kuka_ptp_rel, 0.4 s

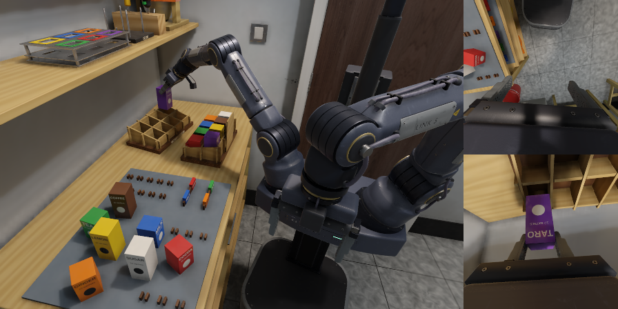R joints 116 30 -7 60 52 44 -60, -168 -844 191, 6 -67 -74, 100 9 0, 49. L joints -41 36 -4 74 -14 83 41, 444 -33 267, 0 0 -100, 0 100 0, 110. Torso joints 498. Base. Camera 777 -37 655, -75 -34 -57, -44 89 5

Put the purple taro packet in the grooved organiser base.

R: PTP_REL {A1 0.72, A2 2.64, A3 2.47, A4 3.21, A5 3.28, A6 -4.74, A7 -5.72}
R: GRIP(45.3)
